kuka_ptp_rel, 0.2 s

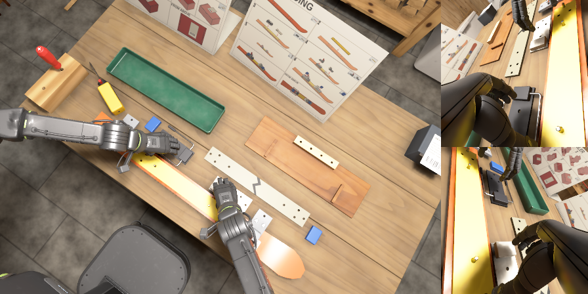R joints 106 44 -124 105 85 -30 16, 530 -124 61, -1 -1 -100, 67 74 -2, 64, tips 12 1 105, 18 77 105, 4 77 105, -11 78 102, -23 78 90. L joints 100 43 -115 103 82 -35 17, 538 105 61, -1 1 -100, -67 74 2, 64, tips 13 -1 105, 17 -77 105, 3 -77 105, -11 -78 102, -24 -79 90. Torso joints 650. Base. Camera 474 -145 972, 20 12 -97, 58 -81 2

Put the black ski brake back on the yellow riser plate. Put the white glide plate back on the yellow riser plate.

R: PTP_REL {A1 -6.28, A2 -1.68, A3 8.06, A4 -7.95, A5 15.08, A6 -6.69, A7 -26.03}
R: GRIP(64.6)
R: SET_little({little_x -0.1, little_y 0.9, little_z -0.1})
L: PTP_REL {A1 -4.84, A2 -3.25, A3 6.32, A4 -8.47, A5 14.22, A6 -4.84, A7 -24.57}
L: GRIP(64.5)
